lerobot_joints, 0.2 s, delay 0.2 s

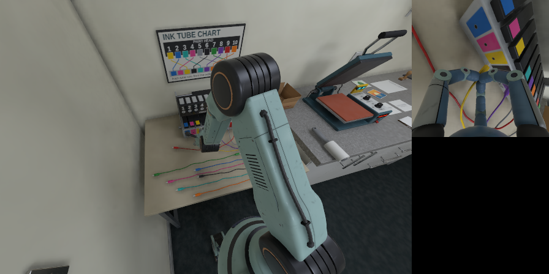R joints -13 39 124 19 -33 53, 554 90 897, 71 -1 -71, 34 -88 35, 1, tips 0 -10 133, 4 3 131, -8 6 133. Torso joints 310. Base. Head -14 52. Camera 43 191 1556, 60 -15 -78, -25 -97 0
{"j1.pos": -13.1, "j2.pos": 38.7, "j3.pos": 123.6, "j4.pos": 19.3, "j5.pos": -33.3, "j6.pos": 53.3, "grip.pos": 0, "thumb_x.pos": 0.0, "thumb_y.pos": -9.6, "thumb_z.pos": 133.1, "index_x.pos": 4.4, "index_y.pos": 2.7, "index_z.pos": 130.8, "middle_x.pos": -8.3, "middle_y.pos": 5.7, "middle_z.pos": 133.4, "t1.pos": 310.2, "forward.pos": 0.0, "left.pos": 0.0, "turn_left.pos": 0.0, "pan.pos": -14.4, "tilt.pos": 51.5}

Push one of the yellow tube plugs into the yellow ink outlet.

{"j1.pos": -13.1, "j2.pos": 39.7, "j3.pos": 122.0, "j4.pos": 20.6, "j5.pos": -33.0, "j6.pos": 52.5, "grip.pos": 0, "thumb_x.pos": 0.0, "thumb_y.pos": -0.6, "thumb_z.pos": 127.1, "index_x.pos": -3.6, "index_y.pos": -2.3, "index_z.pos": 124.7, "middle_x.pos": 2.7, "middle_y.pos": -1.3, "middle_z.pos": 124.4, "t1.pos": 310.2, "forward.pos": 0.0, "left.pos": 0.0, "turn_left.pos": 0.0, "pan.pos": -14.4, "tilt.pos": 51.5}
